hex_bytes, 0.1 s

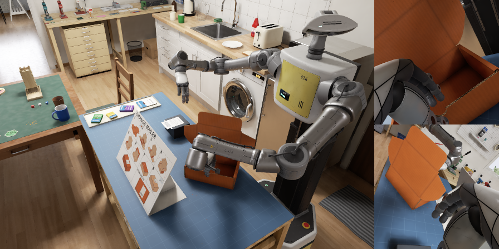R -19 768 1300, 1 98 -21, 7 -21 -98, 58, tips 12 13 134, 26 88 136, 7 88 135, -11 43 71. L 96 902 869, 6 99 14, -36 15 -92, 25, tips 15 -29 135, 25 -70 136, 7 -70 135, -11 -43 72. Base. Camera 992, -1 59 81, 100 1 0

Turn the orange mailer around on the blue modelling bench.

8008008008008008006F48008008008008008008008008008008008007FD81485C7FD7FA7FCD8F80080080080082080080081A800800800800800800800
